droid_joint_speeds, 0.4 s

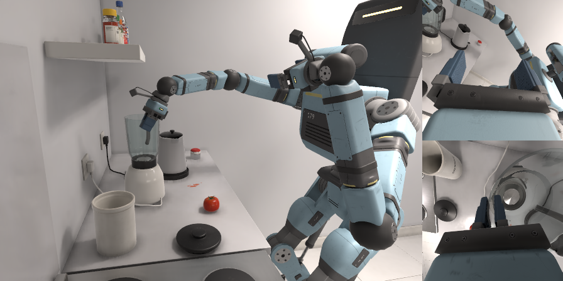R joints 104 4 -110 47 -81 60 24, 861 -29 328, 49 12 -87, 33 -94 6, 10. L joints 46 35 8 121 -69 80 12, 458 290 542, 21 -97 -7, -89 -22 39, 94. Torso joints 393. Camera 839 1033 557, -21 -94 -26, -98 21 2

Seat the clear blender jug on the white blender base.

[-0.01, 0.00, 0.01, -0.01, 0.01, -0.01, -0.01, 0.23, 0.00, 0.00, 0.00, 0.00, 0.00, 0.00, 0.00, 0.00, 0.000]
